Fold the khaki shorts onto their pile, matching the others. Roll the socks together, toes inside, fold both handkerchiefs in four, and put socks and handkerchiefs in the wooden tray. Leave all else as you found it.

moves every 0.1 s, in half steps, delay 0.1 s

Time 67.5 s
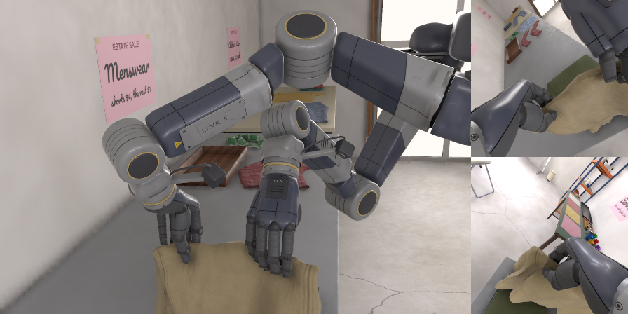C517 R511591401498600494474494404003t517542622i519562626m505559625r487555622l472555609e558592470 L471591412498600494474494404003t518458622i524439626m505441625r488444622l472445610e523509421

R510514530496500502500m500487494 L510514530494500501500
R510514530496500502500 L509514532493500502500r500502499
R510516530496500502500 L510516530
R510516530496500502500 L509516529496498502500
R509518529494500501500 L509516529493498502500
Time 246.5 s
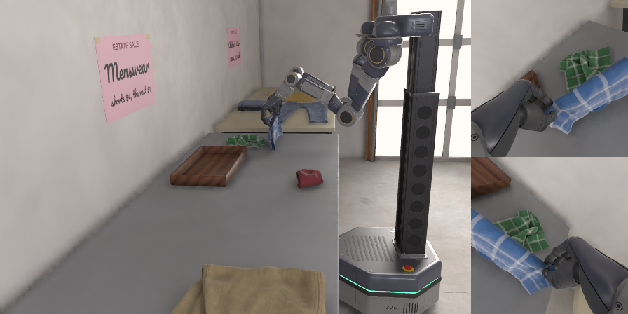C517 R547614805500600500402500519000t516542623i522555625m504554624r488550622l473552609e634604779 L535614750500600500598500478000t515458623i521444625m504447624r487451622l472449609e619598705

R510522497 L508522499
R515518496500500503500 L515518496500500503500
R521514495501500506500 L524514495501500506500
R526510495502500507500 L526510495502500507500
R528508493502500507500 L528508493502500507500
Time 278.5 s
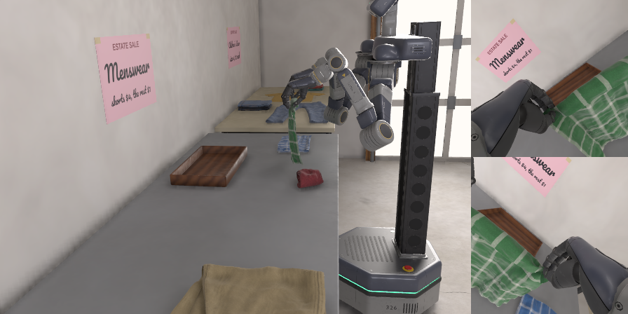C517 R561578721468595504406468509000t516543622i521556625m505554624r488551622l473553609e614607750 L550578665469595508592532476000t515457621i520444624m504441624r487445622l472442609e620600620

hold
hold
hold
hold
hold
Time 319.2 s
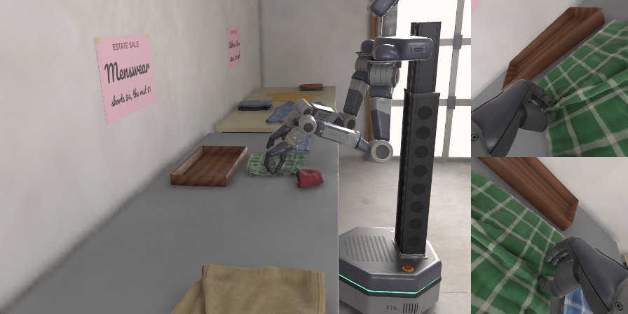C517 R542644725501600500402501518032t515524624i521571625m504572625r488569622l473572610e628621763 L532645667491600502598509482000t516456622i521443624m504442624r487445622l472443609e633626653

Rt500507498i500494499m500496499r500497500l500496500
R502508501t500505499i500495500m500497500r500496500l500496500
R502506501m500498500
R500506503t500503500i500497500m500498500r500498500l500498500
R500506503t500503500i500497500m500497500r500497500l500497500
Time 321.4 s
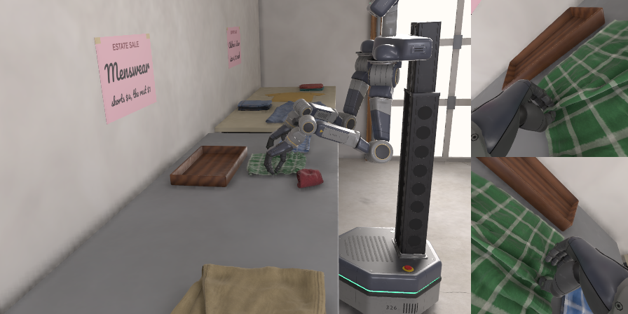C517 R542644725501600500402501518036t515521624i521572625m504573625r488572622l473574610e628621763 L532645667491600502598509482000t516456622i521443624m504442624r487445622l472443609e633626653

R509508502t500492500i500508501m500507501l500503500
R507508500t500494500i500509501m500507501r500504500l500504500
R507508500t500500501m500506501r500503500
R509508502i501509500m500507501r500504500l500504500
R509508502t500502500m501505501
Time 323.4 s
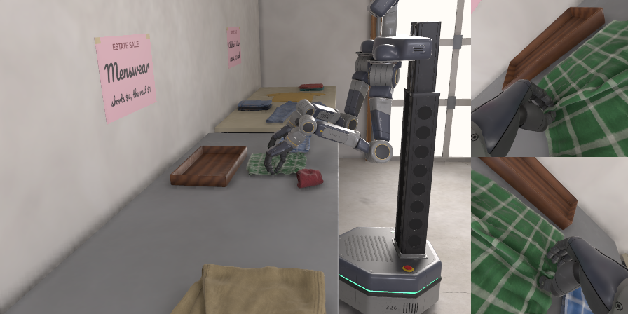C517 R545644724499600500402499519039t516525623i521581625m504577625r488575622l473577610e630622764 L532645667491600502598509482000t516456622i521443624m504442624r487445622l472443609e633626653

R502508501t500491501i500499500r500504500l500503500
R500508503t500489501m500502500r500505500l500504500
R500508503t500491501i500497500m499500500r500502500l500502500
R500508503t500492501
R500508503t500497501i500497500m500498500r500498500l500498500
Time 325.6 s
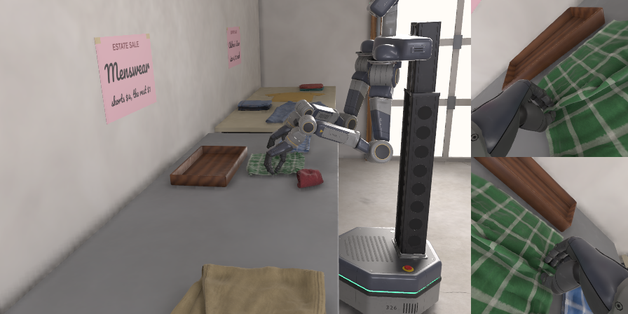C517 R542644725497600501402497519023t515531623i521569625m504569625r488566622l473568610e629622764 L532645667491600502598509482000t516456622i521443624m504442624r487445622l472443609e633626653

Rt500495501i500498500m500498500r500501500l500501500
R500506503t500495502
Rt500497501r500495500l500496500
R500508503t500503499i500497499m500498499r500494500l500494499
R500508503t501509498i500494499m500497499
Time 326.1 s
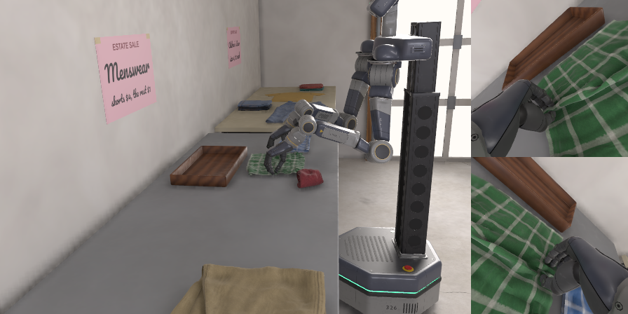C517 R541644725497600500402497519024t515528624i521567625m504568625r488566622l473568610e629621764 L532645667491600502598509482000t516456622i521443624m504442624r487445622l472443609e633626653

R499508504t501511497i500494498m500497499
R498506503i500496499
Rt500505499i500497499m500498500r500499500l500499500
R500504503
R499504502r500498500l500498500
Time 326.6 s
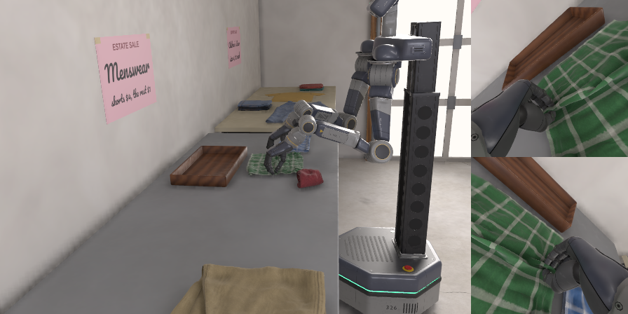C517 R541645725497600501402497519007t516540621i521561624m504563624r488562622l473564609e628621764 L532645667491600502598509482000t516456622i521443624m504442624r487445622l472443609e633626653

R499504502t500502500i500498500m500499500r500498500
R499502502
R499502502t500502500m500499501r500498500l500499500
R499502502t500502500i500499501l500498500
R500502503m500499501r500498500
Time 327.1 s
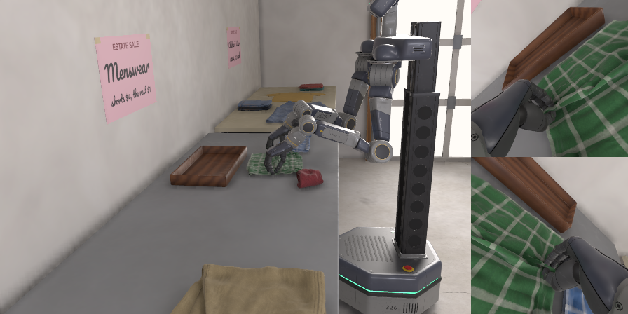C517 R540645725497600501402497519003t516541621i521558623m504560623r488559622l473562609e628621763 L532645667491600502598509482000t516456622i521443624m504442624r487445622l472443609e633626653

R500504503t500503499i500498500m500499500r500498500l500498500
R498504503t500504499i500498499m500498500r500498500l500497500
Rr500498500
R499504502i500498500
R499504502
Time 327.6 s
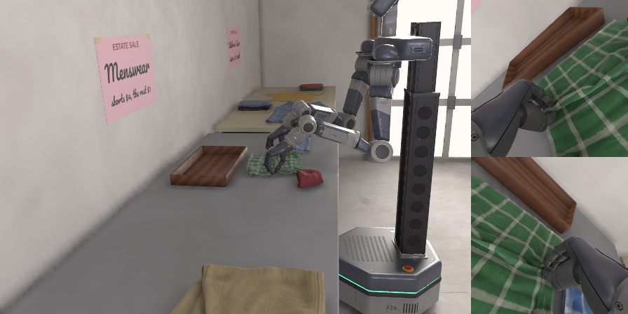C517 R539645725497600501402497519000t516542622i521557623m504558624r488556622l473558609e627621763 L532645667491600502598509482000t516456622i521443624m504442624r487445622l472443609e633626653

R500504503t500504499r500499500
Ri500498499m500499500l500499500
Rr500499500
Rt500505498i500497499r500499500
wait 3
R502500501 L502498501
R502494501 L499492502
R502486501500500503500m500499500 L496482502
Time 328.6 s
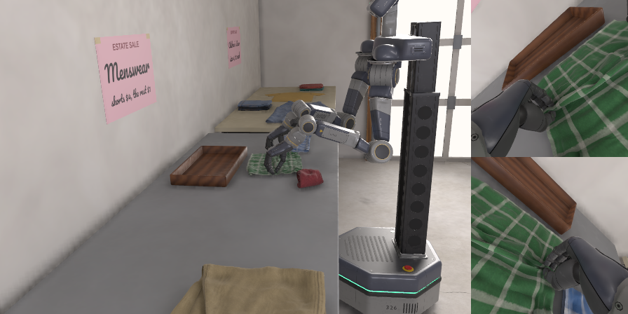C517 R538645726497600501402497519000t516542622i521556624m504557624r488554622l473557609e627620763 L532645668491600502598509482000t516456622i521443624m504442624r487445622l472443609e633626653

R502474501 L493472502
R502468501500500503500 L492466504e474484471
R499464502500500503500 L489464504
R496464502500498503500 L488464503
R493466502500498503500 L486464505
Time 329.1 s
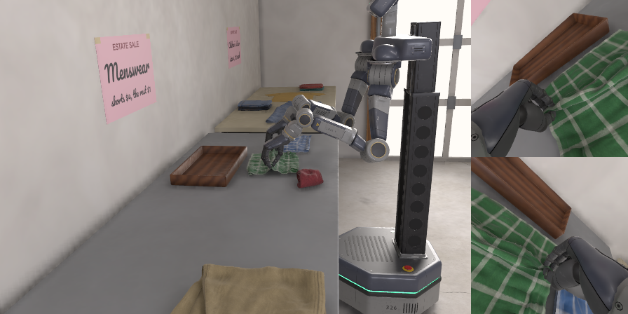C517 R538637726495600501402495518000t516543622i521556624m504557624r488554622l473557609e625620762 L529637668491600502598509482000t516456622i521443624m504442624r487445622l472443609e628623647

R490466503500500503500 L486462505
R490466503 L488464503
R489466504500500503500 L488464503
R488466503 L486464505
R485468504 L484464505
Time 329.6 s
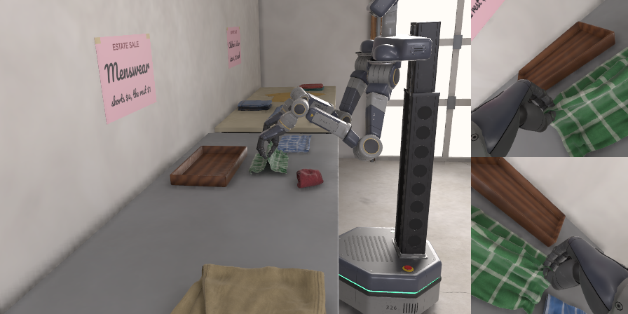C517 R534628726493600502402492518000t515543622i521556624m504556624r488554622l473557609e621617761 L525627669491600502598509482000t516456622i521443624m504442624r487445622l472443609e620618642

R485468504500500503500 L484466505
R486468505 L482466504
R485470507 L481466506
R481470506 L480468507
R481472506 L479470505
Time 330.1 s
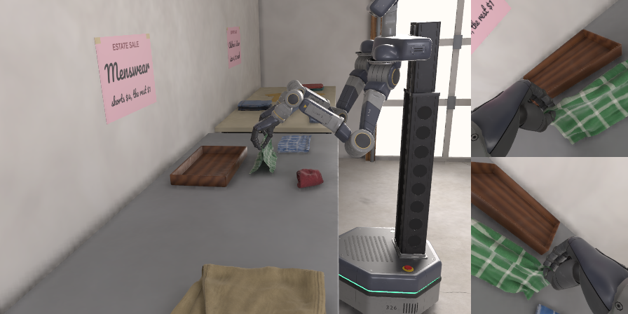C517 R529619727491600502402491518000t515543622i521556624m504556624r488554622l473557609e616613759 L519618670491600502598509482000t516456622i521443624m504442624r487445622l472443609e610612639

R481472506 L476470505
R479472505 L475470507
R478474506 L475472507e469470492
R478476506 L475474507
R479478505 L478476506
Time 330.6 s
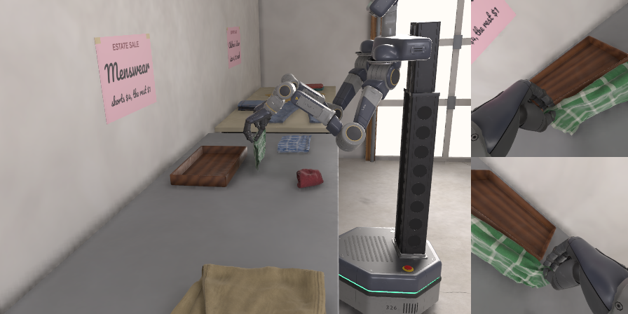C517 R523612728492600502402491518000t515543622i521556624m504556624r488554622l473557609e610607758 L512610671491600502598509482000t516456622i521443624m504442624r487445622l472443609e601605637

R484480505 L481478506
R489486504 L486484505
R493492502 L495492504
R499496502 L499496502
hold
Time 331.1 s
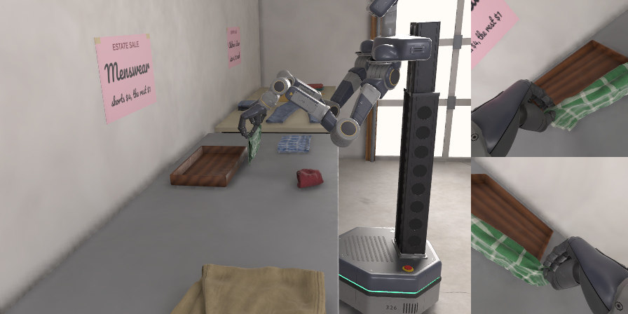C517 R519609729492600502402491518000t515543622i521556624m504556624r488554622l473557609e606603757 L508607672491600502598509482000t516456622i521443624m504442624r487445622l472443609e596600638

hold
hold
hold
hold
hold
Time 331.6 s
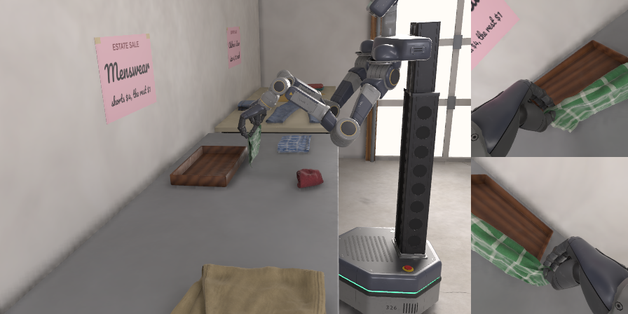C517 R519609729491600502402491518000t515543622i521556624m504556624r488554622l473557609e606602757 L508607672491600502598509482000t516456622i521443624m504442624r487445622l472443609e596600638

hold
hold
hold
hold
hold
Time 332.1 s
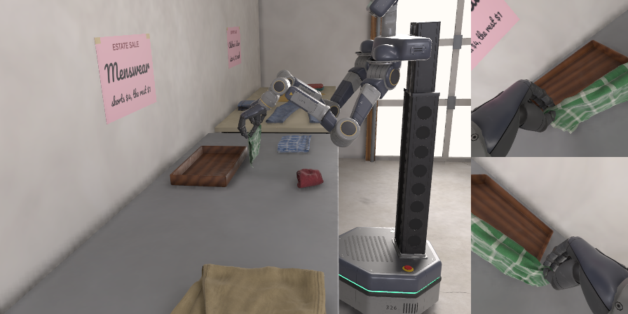C517 R519609729491600502402491518000t515543622i521556624m504556624r488554622l473557609e606603757 L508607672491600502598509482000t516456622i521443624m504442624r487445622l472443609e596600638

hold
hold
hold
hold
hold
R503502502 L503502502
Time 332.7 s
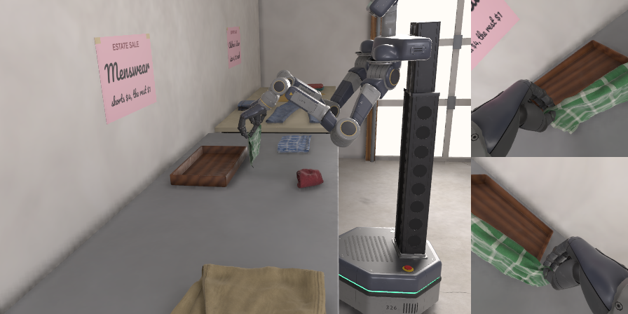C517 R519609729491600502402491518000t515543622i521556624m504556624r488554622l473557609e606603757 L508607672491600502598509482000t516456622i521443624m504442624r487445622l472443609e596600638

R502506504 L504506505
R505514506500500503500 L505514506500500503500
R510520507501500506500 L510520507501500506500
R512526507500500507500 L515526506501500508500
R516528505501500508500 L519528504501500508500
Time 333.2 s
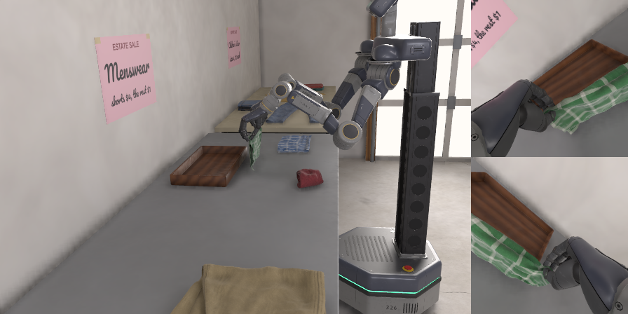C517 R520613730489599502402489518000t515543622i521556624m504556624r488554622l473557609e608605758 L509611673488599502598512482000t516456622i521443624m504442624r487445622l472443609e599603638

R523526502503502510500 L523526499501500508500
R527522497502500511500 L527522497502500511500
R530520497502500511500 L532520494502500511500
R531518495502500511500 L535518496502500511500
R530518497502500511500 L534518495503500512500
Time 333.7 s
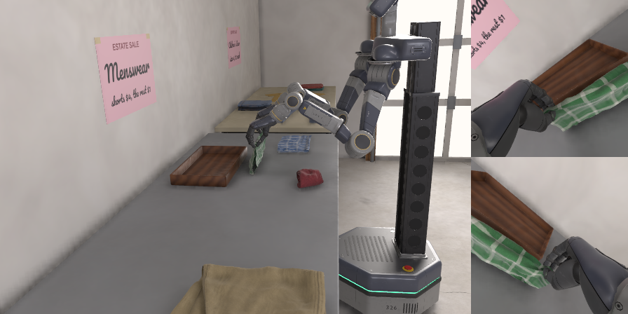C517 R526619729479598504404479518000t515543622i521556624m504556624r488554622l473557609e617614761 L515618672479598504596522482000t516456622i521443624m504442624r487445622l472443609e611614641

R530520497503500512500 L532520497503500512500
R531520495502500514500 L532522497501500513500
R531520495502500514500 L532522497502500514500
R530520497502500514500 L531522495502500514500
R530520497502500514500 L531522495502500514500
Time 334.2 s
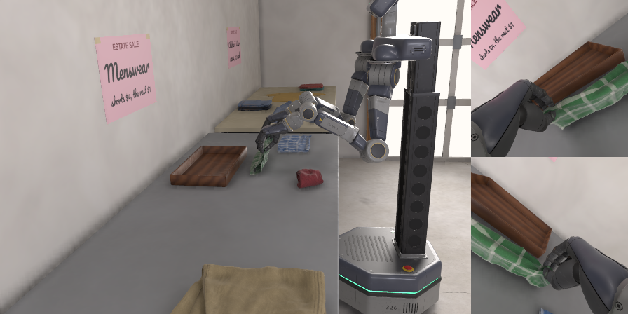C517 R534626728465594506408465517000t515543622i521556624m504556624r488554622l473557609e630623766 L524624671465593506592536483000t516456622i521443624m504442624r487445622l472443609e632626653

R530522497502500514500 L531522495503500512500
R530522497502500514500 L530522497503502512500
R528522496503500512500 L530522497501502513500
R528520496503500512500 L530522497501500513500
R530520497502500514500 L531524495503500512500
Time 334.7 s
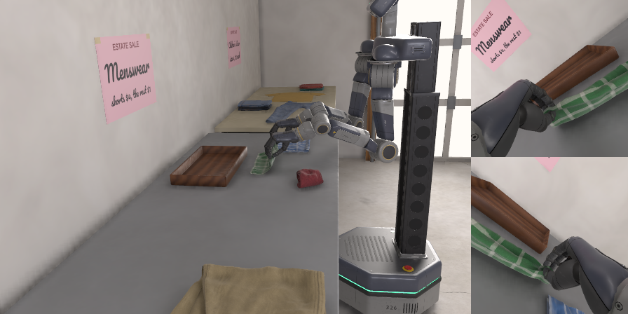C517 R540631727455589509413454516000t515543622i521556624m504556624r488554622l473557609e639626770 L531630670454589509587546483000t516456622i521443624m504442624r487445622l472443609e644630668

R528522496502500514500 L531524495503500512500
R528524496502500511500 L528524496502498511500
R528524496502500511500 L528524496502500511500e516484576
R528522496503500512500 L528526496501500513500
R527522497503500512500 L528526496501500513500
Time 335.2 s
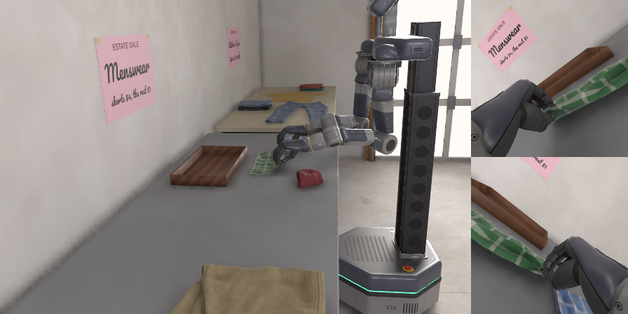C517 R548637725444582510419443515000t515543622i521556624m504556624r488554622l473557609e648629774 L538637668444582511581557485000t516456622i521443624m504442624r487445622l472443609e651627692

R524522498502500511500 L525524496500502510500
R520518497500500510500 L522520497501502508500
R514512498500500507500 L514512498501500506500
R510508500502500504500 L508506499500500503500
R506504499
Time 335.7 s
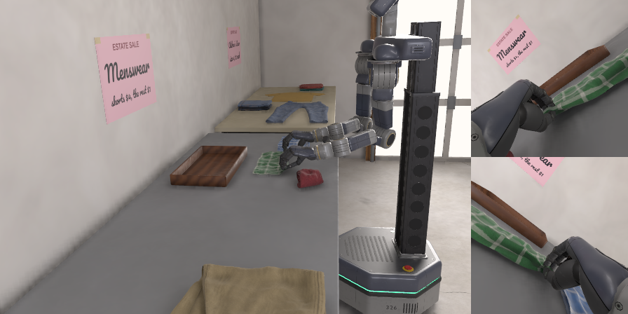C517 R552642725437577511424436514000t515543622i521556624m504556624r488554622l473557609e653629777 L543642667437577512576564486000t516456622i521443624m504442624r487445622l472443609e654624702

L504500501
hold
hold
hold
R502498501497500488500 L502500501498500489500
R504498501495500476500 L503498500497500478500t500496499i499504499
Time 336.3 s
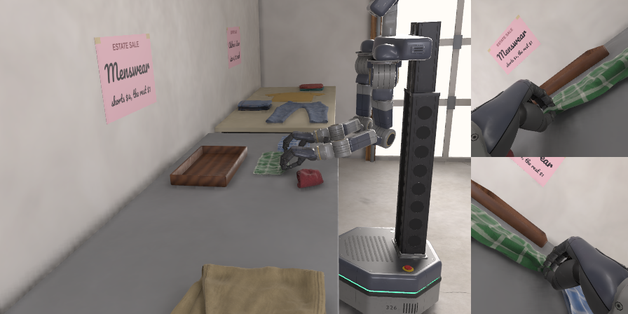C517 R553642725437577512425436513000t515543622i521556624m504556624r488554622l473557609e654629777 L544642667437577512576564486000t516456622i521443624m504442624r487445622l472443609e654624703

R504496501495502474500t500501500i500499500m500501500r500501500l499501501 L503496500495500474500t500499500i500503499m500499500r500499500l500499500
R504496501496500475500t500493502i500503501m500504501r500506500l499506501 L504496501495500474500t500507502i500498501m500496501r500494500l500494500
R504496498496500475500t500489502i500506501m500506501r500509500l500508500 L506496499495500476500t500512502i500495501m500495501r500491500l500492500
R506496499495500476500t500489502i500507501m500506501r500508500l500507500 L506494499497500478500t500512502r500493500
R508494499495500479500t500491502i500507501m500506501r500507500l500506500 L507494500497500478500t500510501i500493500m500495500r500493500l501493500
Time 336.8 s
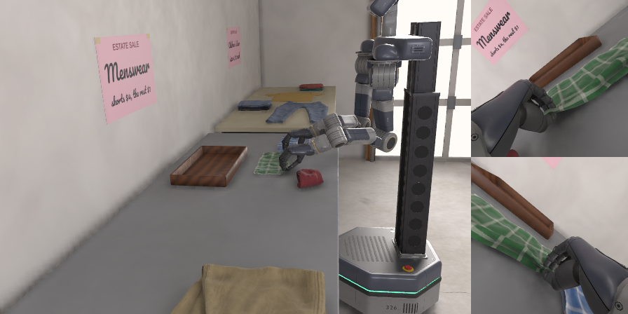C517 R554642724459591508411458517011t515535623i521560625m504561625r488561622l472563609e648629774 L545642667459591508589542483011t515465624i521440625m504438625r487439622l472437609e652627693

R510494500495500479500t500494501l500504500 L511496498495500479500t500505500i500497500m500498500r500497500l501497500
R513494499495500479500t500494500i500505500m500505500r500505500l500505500 L514494498494500481500t500506500i500494500m500495500r500495500l500495500
R516496499497500480500t500497500i500502500m500502500r500502500l500503500 L514494498496500482500t500503500i500497500m500497500r500497500
R514494498497500483500t500496500i500504500m500504500r500504500l500504500 L514494498497500483500t500505500i500495500m500495500r500496500l500495500
R514494498498500486500t500497500i500503500l500503500 L513492499498500486500r500497500
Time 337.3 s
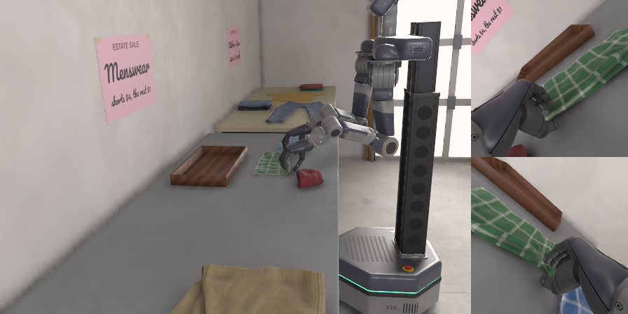C517 R557642724476597505405475518027t515526624i521567625m504568625r488568622l472570609e645628772 L548641666476597504595525482026t515473624i521433625m504433625r487432622l472430609e650629684

R514492498498500489500t500497500i500503500m500503500r500503500l500503500 L514492501498500489500t500504500i500497500m500497500r500497500l500497500
R516490499498500489500t500497500i500503500m500502500r500502500l500503500 L516490499498500489500t500503500i500498500m500497500r500497500l500497500
R514488501497500490500i500502500m500502500 L514488498497500490500i500498500l500498500
R511488498499500492500t500498500r500502500 L514488498499500492500
R510488500500500493500r500501500 L511488498500500493500t500501500i500499500l500499500
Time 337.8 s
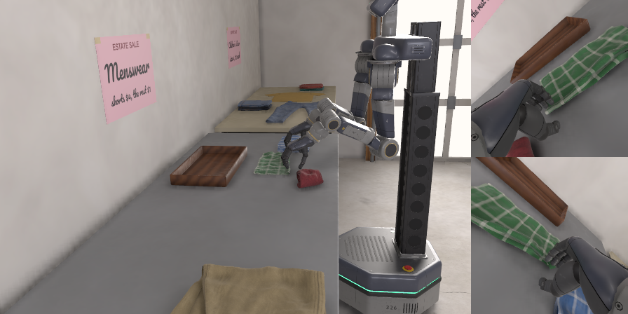C517 R561640723487599502402487518035t515522624i521572626m504572626r488572622l472575609e642627770 L552639666487599502597513482035t515478624i521428625m504428625r487427622l472425609e648630677

R510486500499500494500i500501500m500501500r500501500l500501500 L509486502499500494500t500501500i500499500m500499500r500499500
R507482500498500496500 L507482500498500496500
R507480500 L507480500
R507478500500500497500 L507478500500502497500
R506478499 L507478500
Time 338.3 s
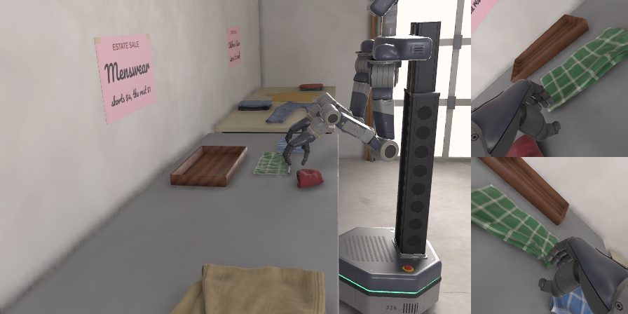C517 R564635723492600502402492518037t515521624i521573626m504573626r488573622l472576609e639626767 L555635665492600501598508482038t515479624i521427625m504427625r487426622l472425609e645629670

R503486500 L504486501
L502494501
hold
hold
R502498507500498500500t500499500r500501500 L500498503500502500500t500501500l500499500
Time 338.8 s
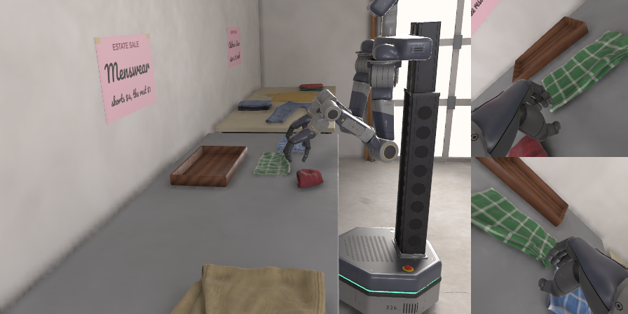C517 R564633722493600501402493518037t515521624i521573626m504573626r488573622l472576609e638625767 L555632665493600501598507481038t515479624i521427625m504427625r487426622l472425609e644629668

R503496512500492500500t500498500i500501500m500501500l500501500 L498496506500508500500i500499500m500499500r500499500e493498475
R503492522500486500500r500501500 L494492511498514499500t500501500l500499500
R505490531500480500500t500498500i500502500m500502500r500502500l500502500 L489490514498520499500t500502500i500498500m500498500r500498500l500498500
R504490538500474497500 L487488521500526500500
R506490542500470497500t500498500i500502500m500502500r500502500l500502500 L487488521500530500500t500502500i500498500m500498500r500498500l500498500
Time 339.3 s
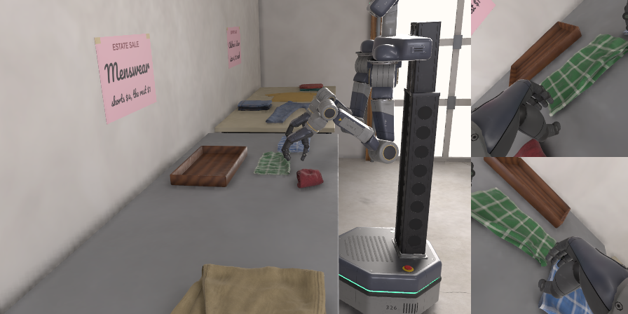C517 R565631727493600501401493508040t515519624i521574626m504574626r487575622l473577609e640627770 L553631667494600501596506471040t515480624i521426626m504426625r487425622l472423609e641628661

R506490542501468498500 L486488522500532500500
R505490541501470498500t500498500m500502500r500501500l500502500 L486490522498530499500t500502500i500498500r500498500l500498500
R505492541500470500500i500501500r500501500 L485492524498530499500i500499500m500499500
R505494541498468499500t500498500i500502500r500502500l500502500 L485494524501532498500t500502500i500498500m500498500r500498500l500498500
R505494541500468497500m500501500 L486494522501532498500i500499500
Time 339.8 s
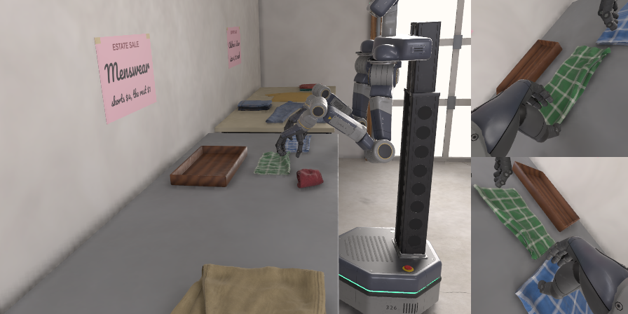C517 R566629738495600500403495478045t515517624i521576626m504577626r487577622l473579609e645628775 L549629673496600502583505444045t515483624i521423626m504423625r487423622l472421609e632624648

R506494539501470498500i500502500m500502500r500502500 L488494523500530500500t500502500i500498500m500498500
R505496536500470500500t501499500l500501500 L488496523500530500500r500499500l500499500
R504498538500468500500t501498500i500502500r500502500l500502500 L488498523500530500500t501502500i500498500m500499500r500498500l500498500
R503498537501468498500i500501500r500501500 L487498525498530499500m500499500
R504500535501470498500t500498500i500501500m500501500r500501500 L487498525498530499500t500502500m500499500e463474480
